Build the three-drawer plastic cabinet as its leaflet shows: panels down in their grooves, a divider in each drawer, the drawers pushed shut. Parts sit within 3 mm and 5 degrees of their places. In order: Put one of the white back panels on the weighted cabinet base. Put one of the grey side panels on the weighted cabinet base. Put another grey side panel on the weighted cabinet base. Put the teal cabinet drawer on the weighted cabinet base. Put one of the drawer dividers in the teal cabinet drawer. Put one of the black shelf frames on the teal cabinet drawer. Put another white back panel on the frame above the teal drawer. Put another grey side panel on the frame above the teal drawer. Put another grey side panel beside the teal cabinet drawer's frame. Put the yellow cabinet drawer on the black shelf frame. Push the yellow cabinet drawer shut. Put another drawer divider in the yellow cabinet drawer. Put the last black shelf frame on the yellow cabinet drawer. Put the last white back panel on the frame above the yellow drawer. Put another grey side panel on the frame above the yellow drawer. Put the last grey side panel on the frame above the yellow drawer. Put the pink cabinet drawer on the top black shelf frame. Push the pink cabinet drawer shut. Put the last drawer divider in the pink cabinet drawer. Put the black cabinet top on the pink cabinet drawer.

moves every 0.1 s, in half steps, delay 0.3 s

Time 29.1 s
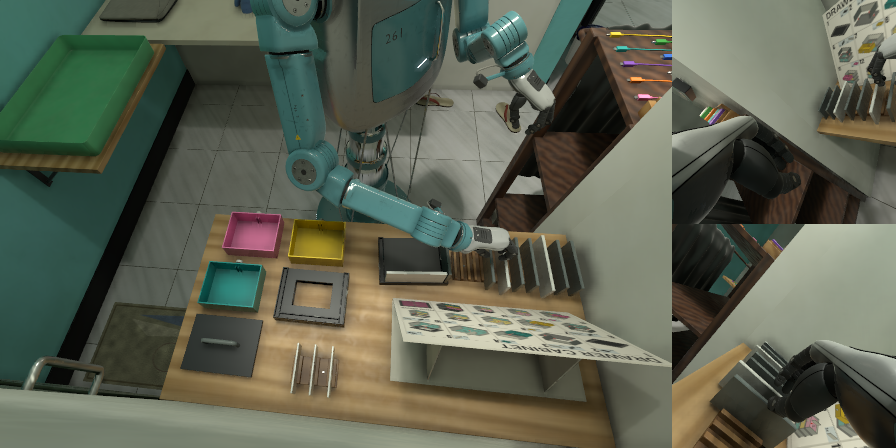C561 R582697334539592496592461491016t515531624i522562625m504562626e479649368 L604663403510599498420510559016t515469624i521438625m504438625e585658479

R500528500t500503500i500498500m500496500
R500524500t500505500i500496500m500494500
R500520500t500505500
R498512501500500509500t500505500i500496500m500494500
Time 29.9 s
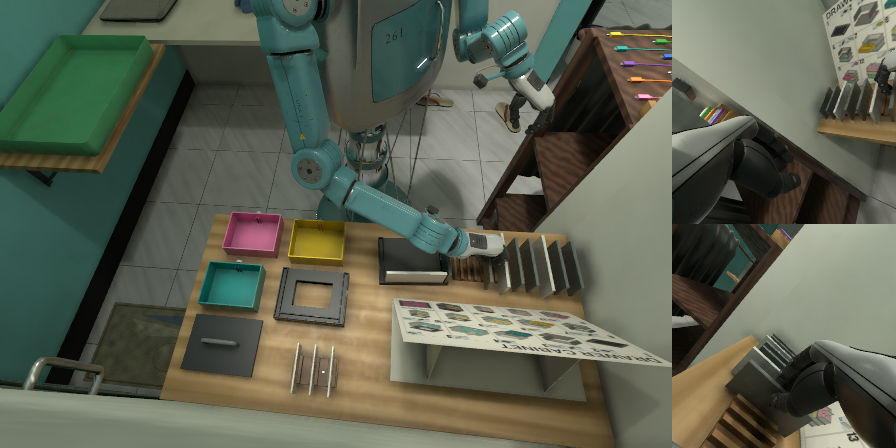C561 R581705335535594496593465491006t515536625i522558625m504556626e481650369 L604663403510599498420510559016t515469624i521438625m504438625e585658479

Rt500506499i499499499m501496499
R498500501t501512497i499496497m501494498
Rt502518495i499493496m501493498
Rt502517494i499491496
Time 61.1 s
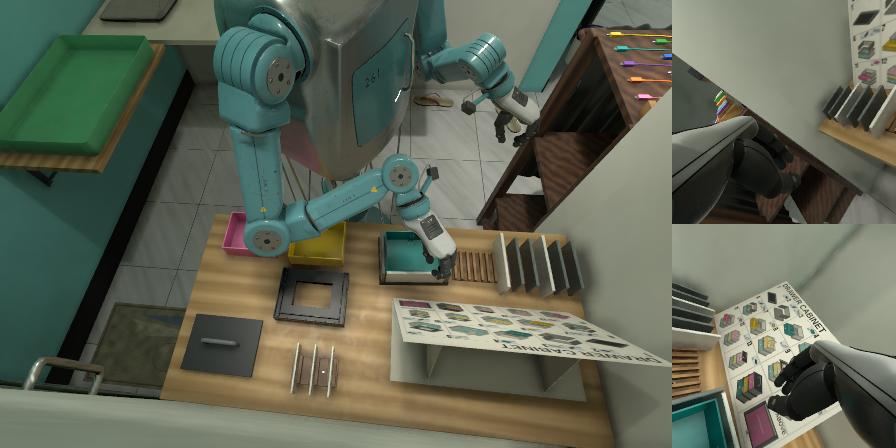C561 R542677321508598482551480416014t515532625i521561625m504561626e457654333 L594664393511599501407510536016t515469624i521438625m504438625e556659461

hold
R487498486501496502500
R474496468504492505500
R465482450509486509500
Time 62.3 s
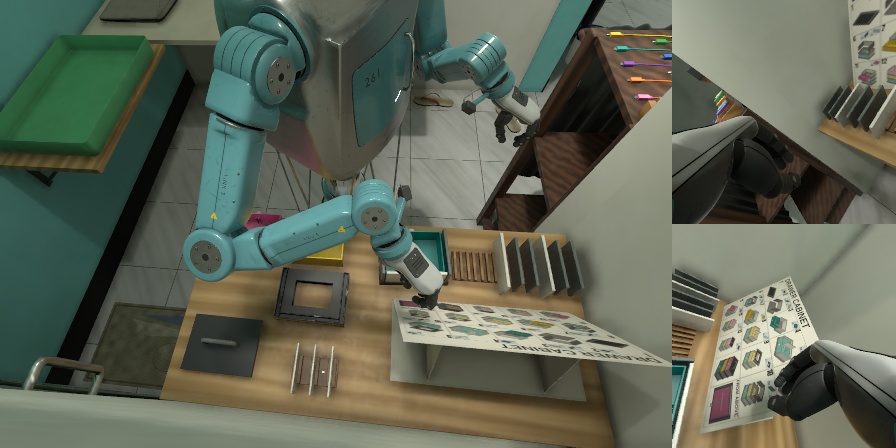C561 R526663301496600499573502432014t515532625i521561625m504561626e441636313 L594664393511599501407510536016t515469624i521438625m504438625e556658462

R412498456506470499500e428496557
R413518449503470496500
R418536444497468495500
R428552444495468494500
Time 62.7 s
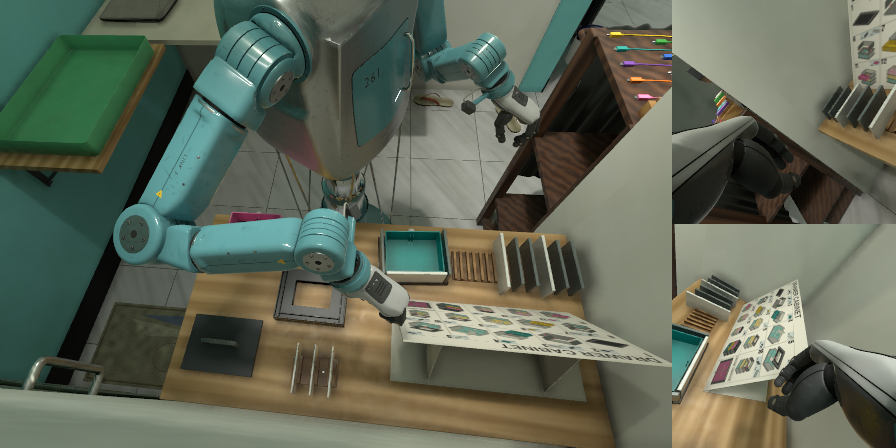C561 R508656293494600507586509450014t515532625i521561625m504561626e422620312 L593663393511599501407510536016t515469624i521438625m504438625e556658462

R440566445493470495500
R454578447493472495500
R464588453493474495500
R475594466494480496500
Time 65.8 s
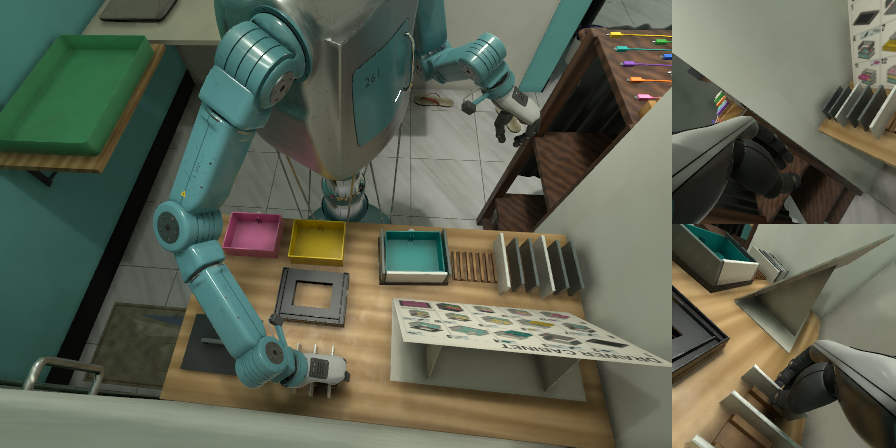C561 R485709271500600500600500490000t515540624i521554625m504554626e424637327 L593664393511599501407510536016t515469624i521438625m504438625e556658461

R500474500
R503458505
R508450516500498500500
R521450534503498501500
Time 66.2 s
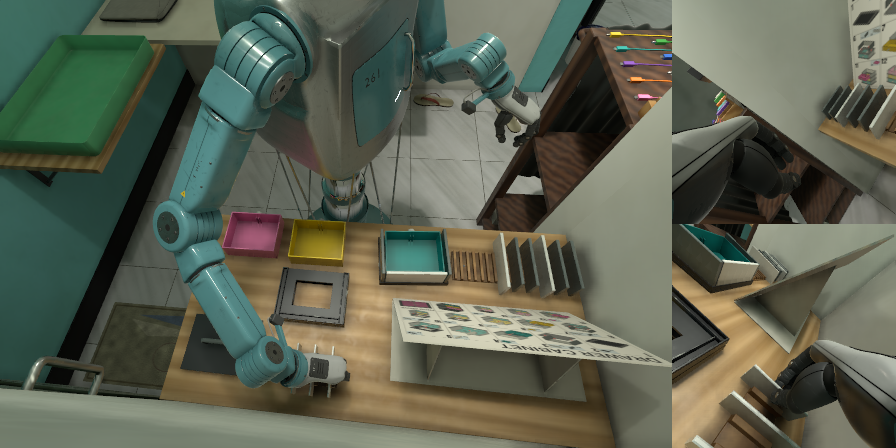C561 R485708271500600500600500490000t515540624i521554625m504554626e424637327 L593664393511599501407510536016t515469624i521438625m504438625e556658461

R535456559504498503500
R546466578504496503500
R553474588504494503500
R558478592505496502500
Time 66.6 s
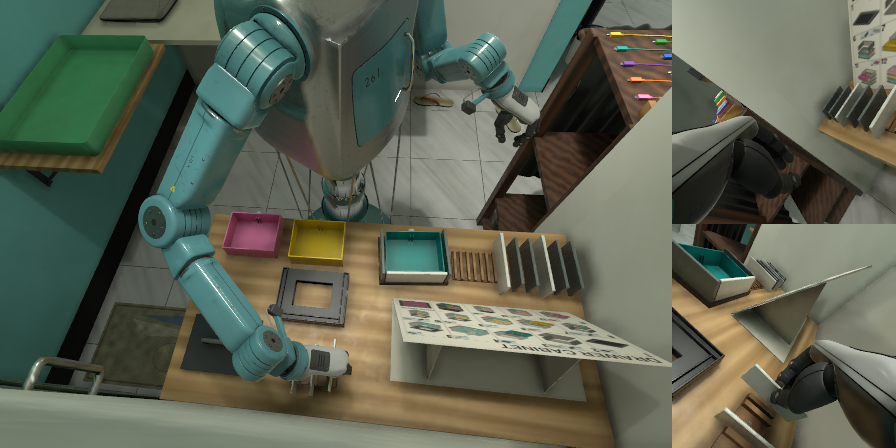C561 R487698275500600500600500491000t515540624i521554625m504554626e419633327 L593663393511599501407510536016t515469624i521438625m504438625e556658461

R558480592506496499500
R559482589508498498500
R561482586510498497500
R563480585510498497500e531536514
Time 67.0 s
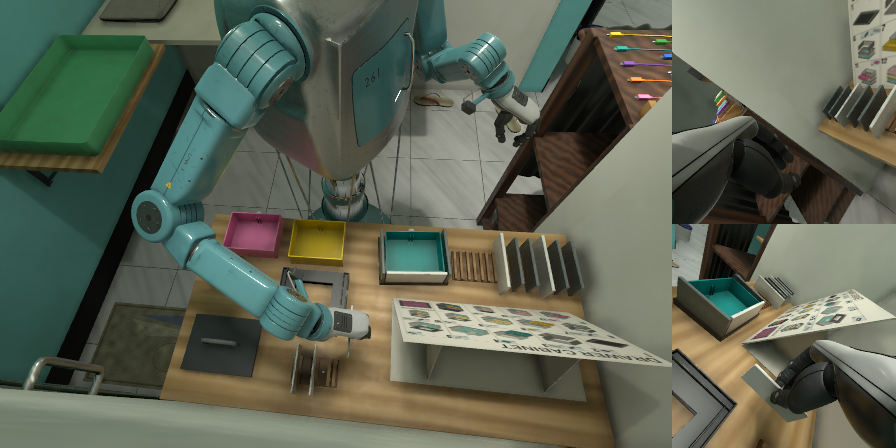C561 R498692293497600503600503494000t515540624i521554625m504554626e417633330 L593664393511599501407510536016t515469624i521438625m504438625e556658461

R565480584507498497500
R569482582505500497500
R570486582504500498500
R572490581
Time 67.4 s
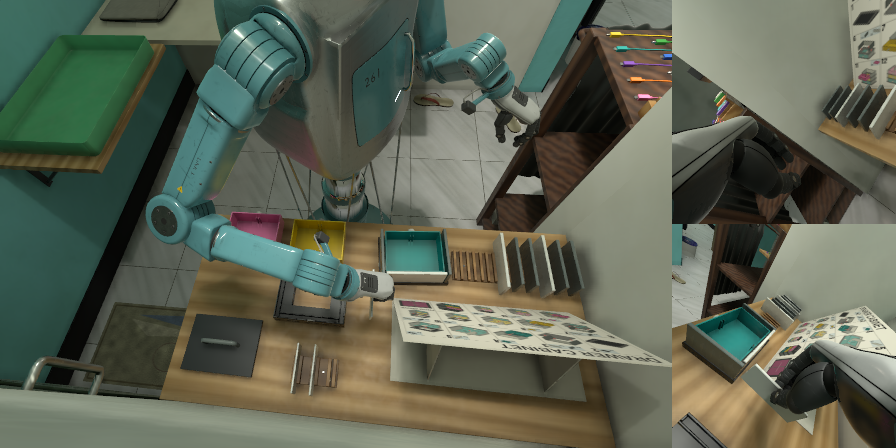C561 R510688312498600509600502496000t515540624i521554625m504554626e421638333 L593664393511599501407510536016t515469624i521438625m504438625e556658461

R571496579499500498500e568550536
R564506569
R552518553499500498500
R534528533
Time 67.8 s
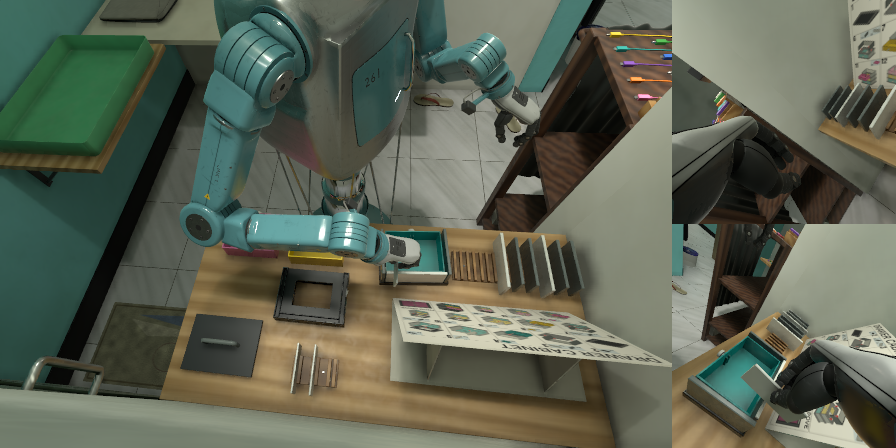C561 R525685329499599511600501496000t515540624i521554625m504554626e432648336 L593663393511599501407510536016t515469624i521438625m504438625e556658461

R517532516
R506528508
hold
R498504501
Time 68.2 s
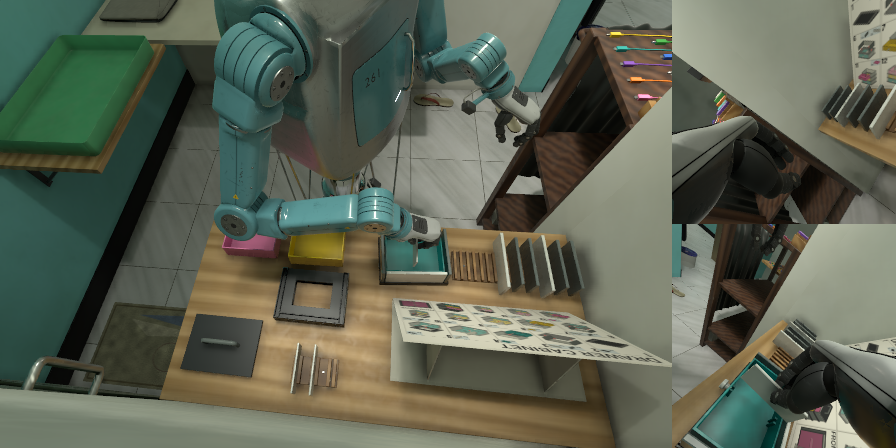C561 R537689340500600510600501496000t515540624i521554625m504554626e443655343 L594664393511599501407510536016t515469624i521438625m504438625e556659461

hold
hold
hold
R500502500496498497500
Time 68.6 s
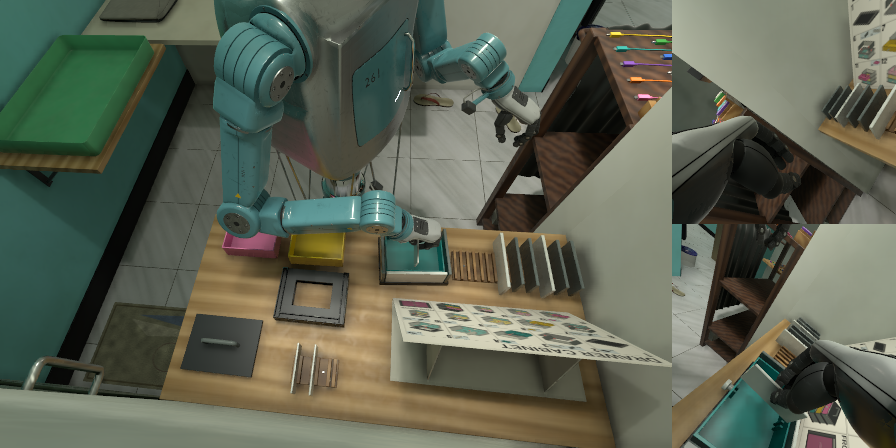C561 R537692341500599510600500496000t515540624i521554625m504554626e443655345 L593663393511599501407510536016t515469624i521438625m504438625e556659461

R496506500492494493500
R494510501493492490500
R496512502
R500512500
R500508496
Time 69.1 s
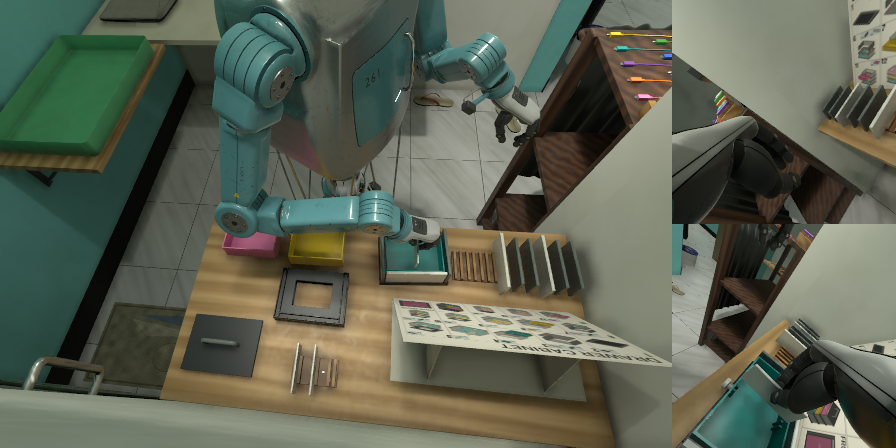C561 R537693341502600507600498498000t515540624i521554625m504554626e441655345 L594664393511599501407510536016t515469624i521438625m504438625e556659461

R499506494498500501500
R499506498491500500500
R500508504487500500500
R502508508487500500500
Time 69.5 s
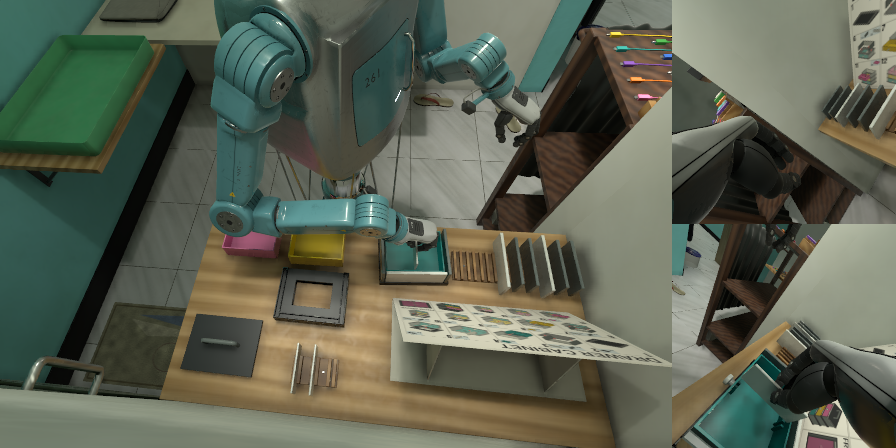C561 R537695341505600506600495500000t515540624i521554625m504554626e439654345 L594664393511599501407510536016t515469624i521438625m504438625e556659461

R501508506489500501500t502516494i499491496m500493496
R499508503
R500506500
R500504500
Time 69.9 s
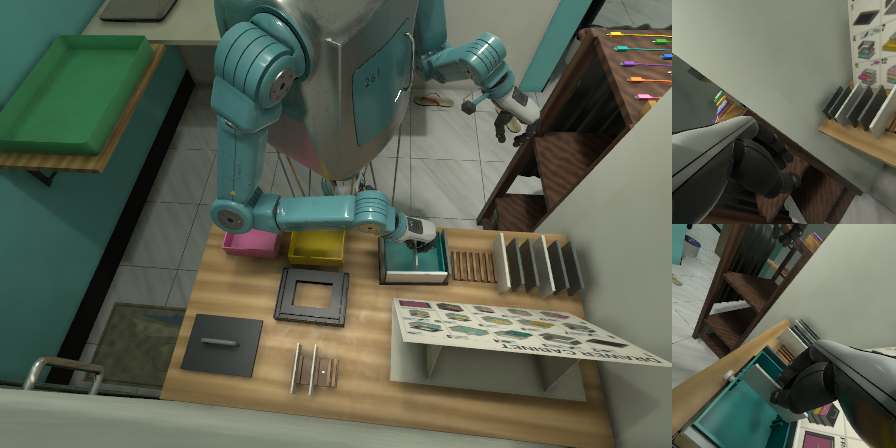C561 R537697341505600499600495500000t515540624i521554625m504554626e439655347 L593664393511599501407510536016t515469624i521438625m504438625e556659461

hold
hold
hold
hold
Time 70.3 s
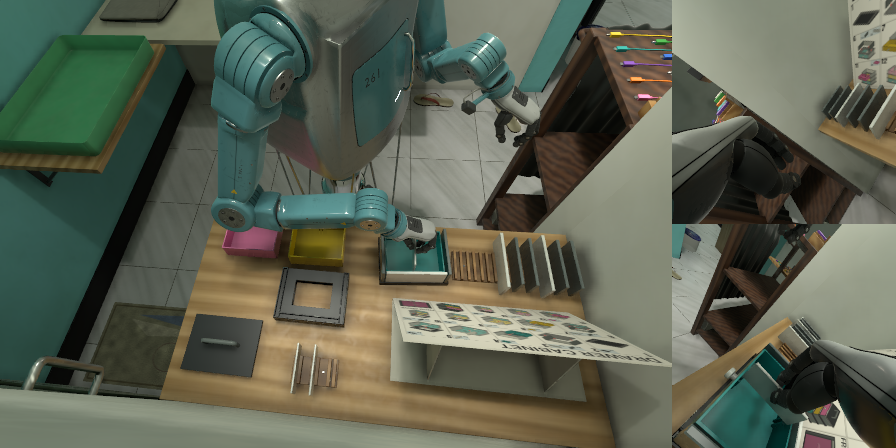C561 R537698341504600496600496500000t516540624i521555625m503553625e439655348 L593664393511599501407510536016t515469624i521438625m504438625e556659461

R500500500500498500500
R502502499501492502500
R501504497501488502500
R501506497
R500510500502496499500
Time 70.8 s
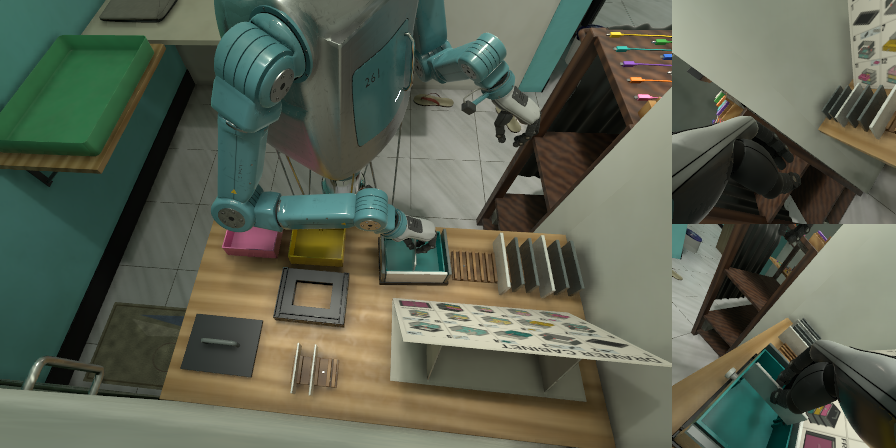C561 R537698342504600496600496502000t516540624i521555625m503553625e439655348 L593663393511599501407510536016t515469624i521438625m504438625e556659461

R500512500
R500512500500500500500
R500512500
R498516501
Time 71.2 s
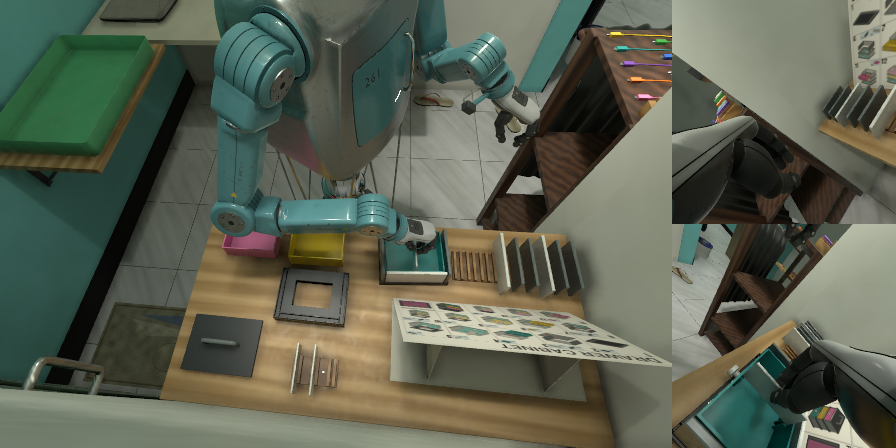C561 R537700341504600497600496507000t516540624i520555625m503553625e440654345 L593663393511599501407510536016t515469624i521438625m504438625e556659461

R500500500
hold
Rt500516494i500491497
hold
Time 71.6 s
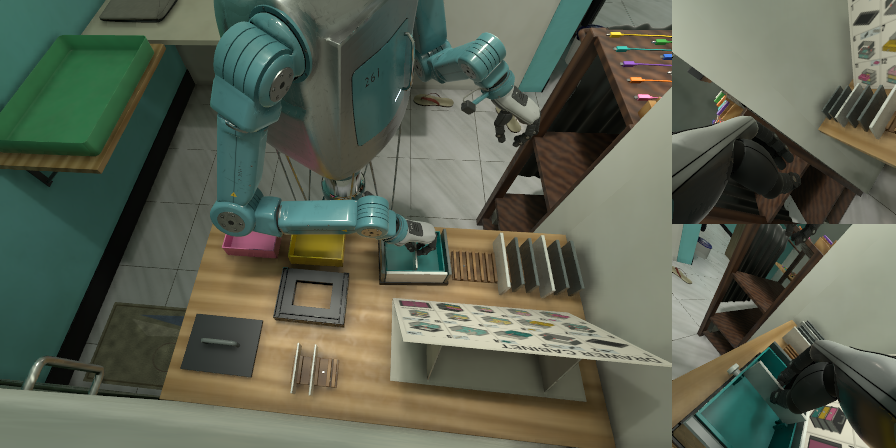C561 R537701341505600497600495507000t516540624i520554625m503553625e440654345 L593663393511599501407510536016t515469624i521438625m504438625e556658461

R498500501
hold
R499498503
R499492503498500501500
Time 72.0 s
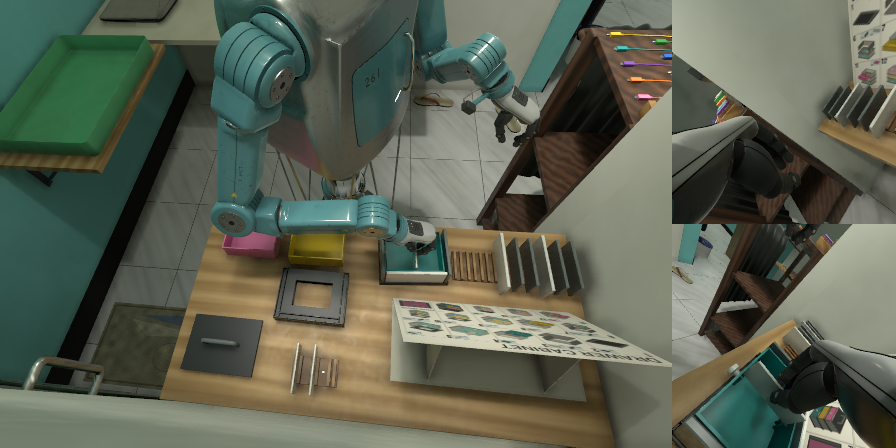C561 R537700341504600497600496507000t516540624i521555625m503553625e440655345 L593664393511599501407510536016t515469624i521438625m504438625e556659461

R499488503497498499500
R498490501495498498500
R498496501493496499500
R499498503494496501500
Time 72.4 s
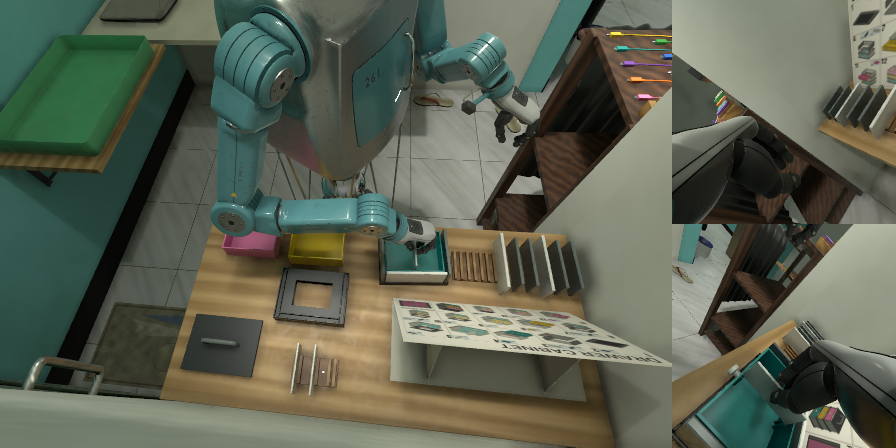C561 R537699341504600497600496507000t516540624i521555625m503553625e440655345 L593663393511599501407510536016t515469624i521438625m504438625e556659461

R499498503494498501500
hold
hold
hold
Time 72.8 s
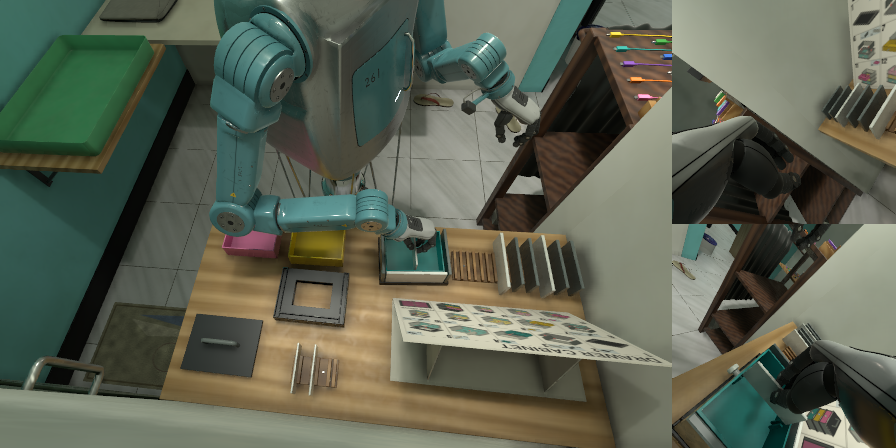C561 R537698342505600492599496509000t516540624i521555626m503553625e439654345 L593663393511599501407510536016t515469624i521438625m504438625e556659461

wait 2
R499500498502500499500
R501502497504500498500
R501504497506502499500
R502508499
R500510500502500499500
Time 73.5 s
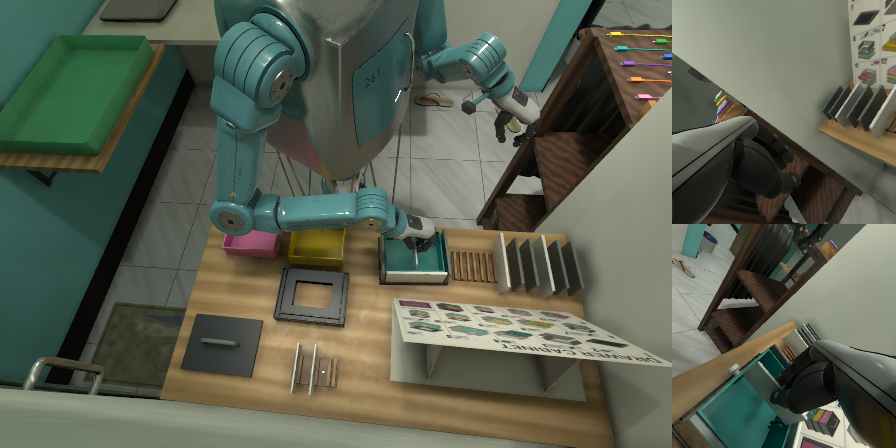C561 R537698342505600492599496509000t516540624i521555626m503553625e439654345 L593664393511599501407510536016t515469624i521438625m504438625e556659461

R500512500
R500512500
R500512500
R500512500
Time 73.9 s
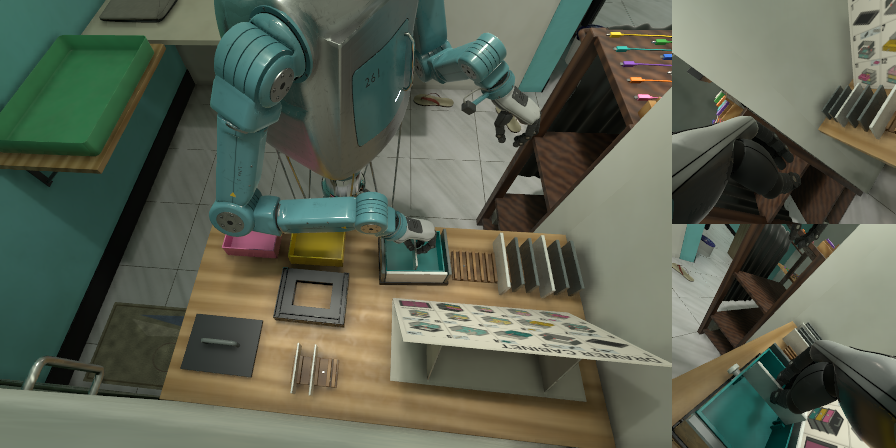C561 R537700341505600495600495509000t516540624i521555626m503553625e439654345 L593664393511599501407510536016t515469624i521438625m504438625e556659461

R500512500
R500512500
R500510500
R500512500
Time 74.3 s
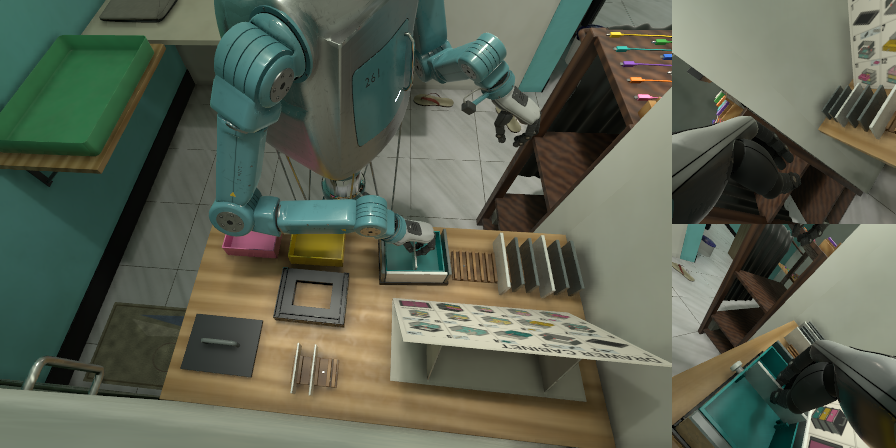C561 R537702341506600495599495509000t516540624i521555626m503553625e439654345 L593664393511599501407510536016t515469624i521438625m504438625e556659461

R500512500t499516493
R500512500
R500512500
R500512500
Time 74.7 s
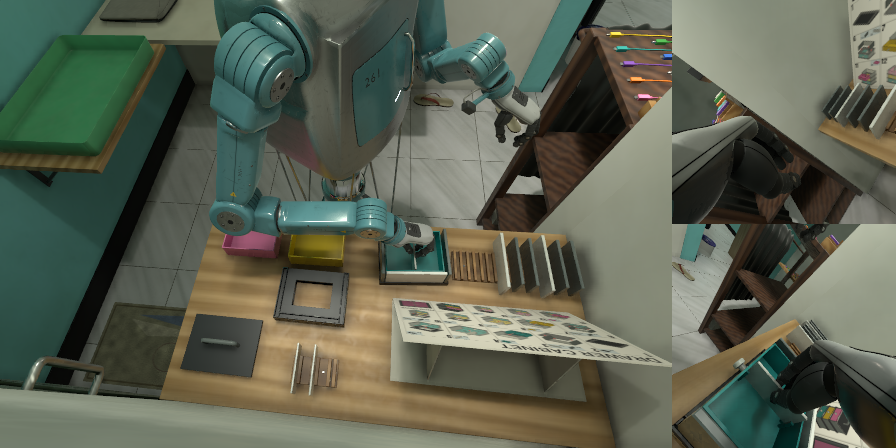C561 R537705341506600495599495509000t516540624i521555626m503553625e439654346 L593663393511599501407510536016t515469624i521438625m504438625e556659461

hold
R500502500
Rm501495498
R500502500
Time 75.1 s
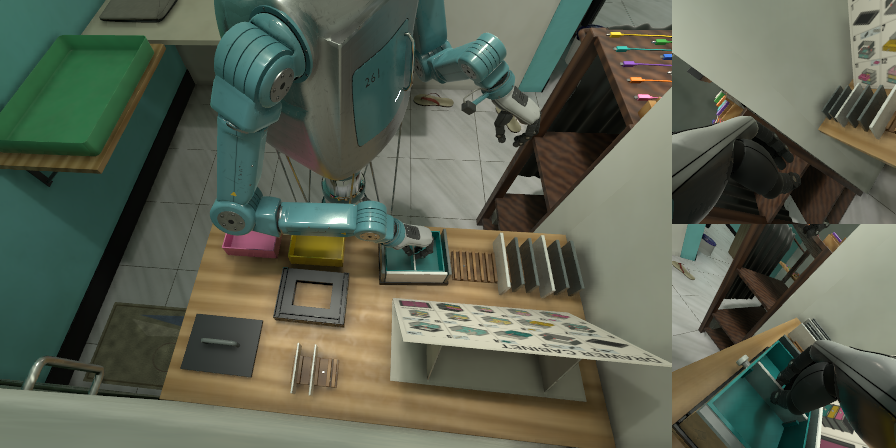C561 R537707341506600495599495509000t516540624i521554625m503553625e439655346 L593664393511599501407510536016t515469624i521438625m504438625e556659461

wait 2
Rt499510497i499494498m500497499
Rt500502500i500499500m500499500
Rt500499500i500501500m500501500
Rt500499500i500502500m500502500
Rt500498499m500502499
Rt500498500i500503500m500503500
Rt500495500i500505500m500505500
Rm500505500
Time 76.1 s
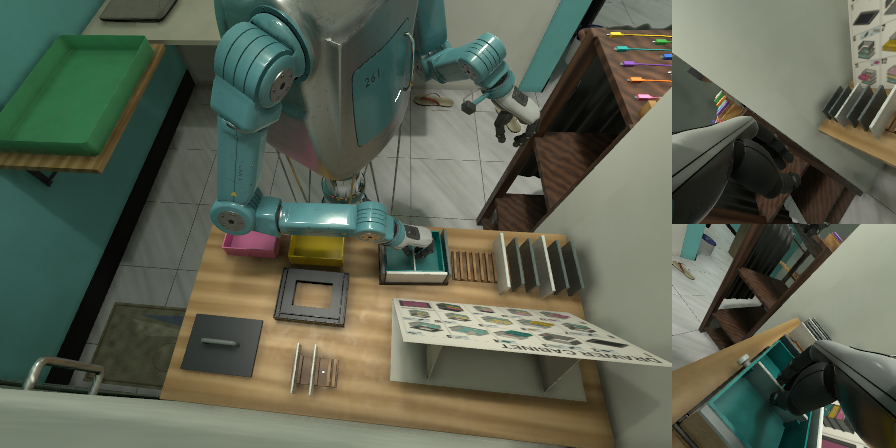C561 R537708341506600495599495509003t516538625i521556626m504555625e439655346 L593664393511599501407510536016t515469624i521438625m504438625e556659461

Ri500502500
Rm500502500
hold
hold
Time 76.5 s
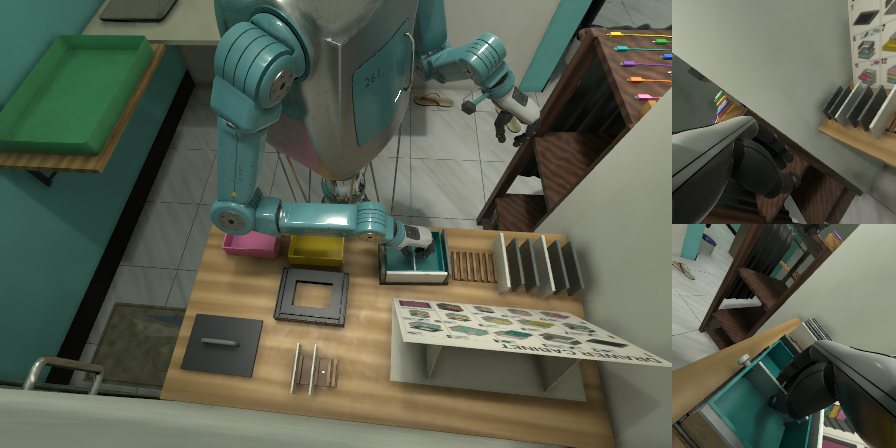C561 R537708341506600495599495509012t515534624i521561626m504560625e439655346 L593663393511599501407510536016t515469624i521438625m504438625e556659461

R500488500
R500476500
R500472500
R499472498
R496468497500496500500
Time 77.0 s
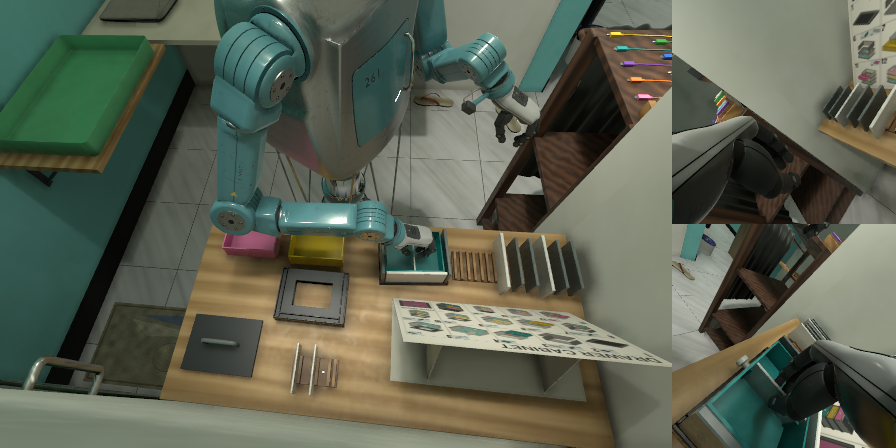C561 R537706341506600495599495509013t516533624i521561626m504561625e439655346 L593664393511599501407510536016t515469624i521438625m504438625e556659461

R492464493501490502500t500497500i500503500m500502500
R481462485500482504500t500492500i500508500m500508500
R470462475501474506500t500486500i500513500m500513500
R457464465502468508500t500483500i500517500m500517500
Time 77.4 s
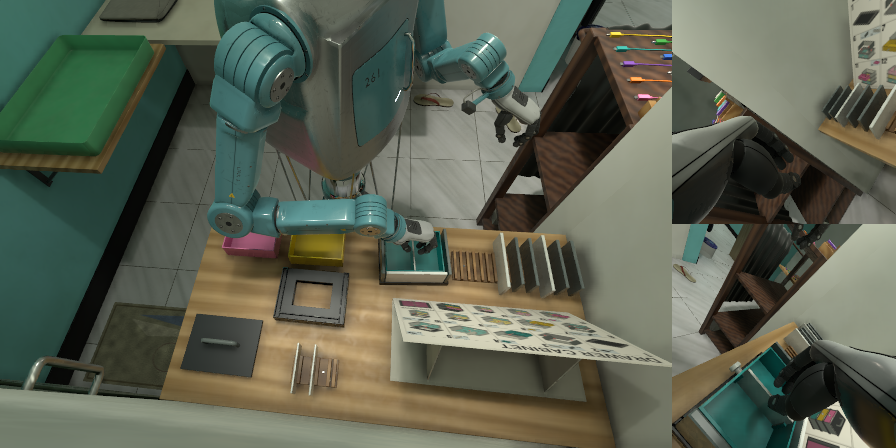C561 R536700341506600495599495511013t516533624i521561626m504561625e438654344 L593664393511599501407510536016t515469624i521438625m504438625e556659461

R448470461503464510500e474444424
R442478459503464510500
R439484461503464510500
R434490461502464508500
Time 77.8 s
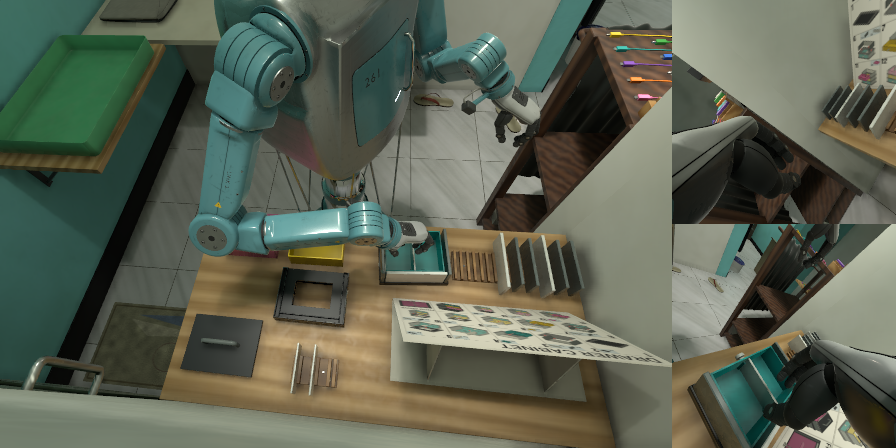C561 R529692335502600496595500530042t515519625i521576626m504576625e435647330 L593664393511599501407510536016t515469624i521438625m504438625e556659461

R431494462501464506500
R427498464503462505500
R424502468502462504500
R423506470503464501500e471444485
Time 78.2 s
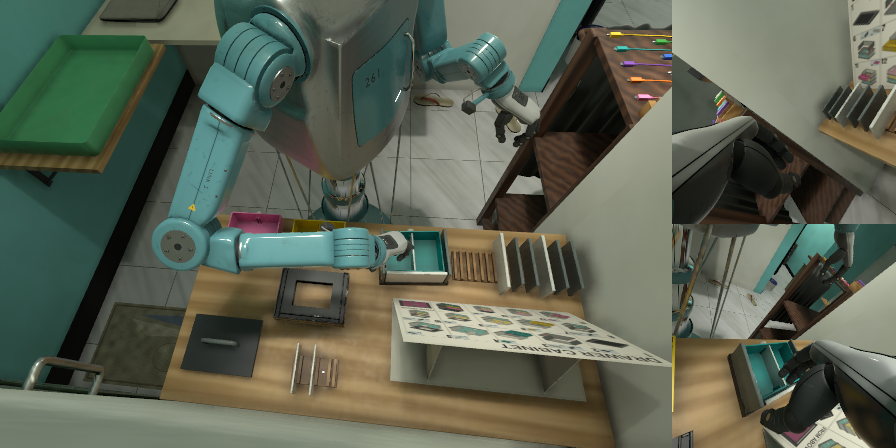C561 R515688327497600497584504554051t515514624i521580626m504580625e428633317 L593664393511599501407510536016t515469624i521438625m504438625e556659461

R422510471502464499500e473448491
R423514468502462499500
R426518467502462499500
R432520464502462499500
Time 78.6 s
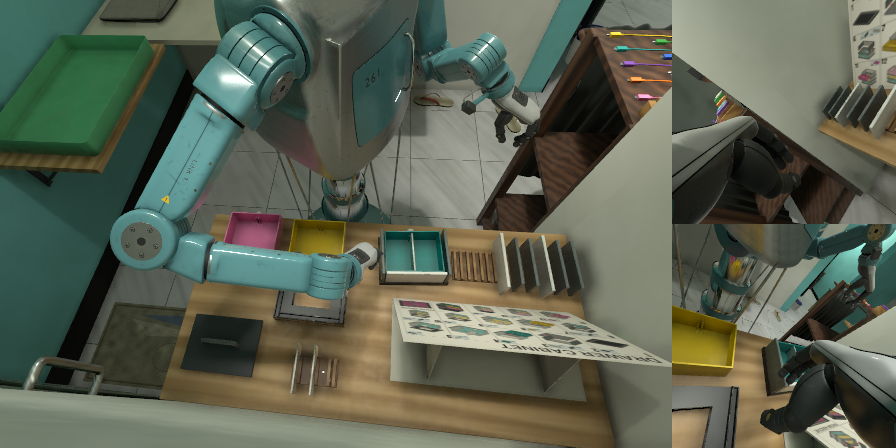C561 R499689320496600497566504575052t515514624i521580626m504580625e422618311 L593664393511599501407510536016t515469624i521438625m504438625e556659461

R433520463502462499500
R439524461502462499500
R446528462502462499500
R455536466502466499500
